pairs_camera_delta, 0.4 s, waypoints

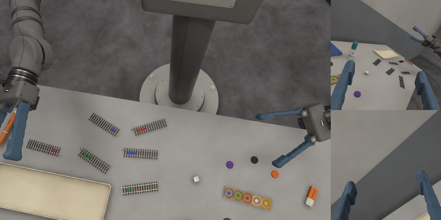R -367 95 538, -13 94 -32, -84 6 54, 124. L 285 83 676, -93 35 -4, -35 -93 -6, 124. Camera 838, 1 -28 -96

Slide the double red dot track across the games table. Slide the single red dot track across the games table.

R: position x=-3 y=+18 z=+83 rotation rx=+29.7 ry=-7.3 rz=+2.0 | L: position x=+0 y=+0 z=+0 rotation rx=-0.1 ry=+0.0 rz=+0.0
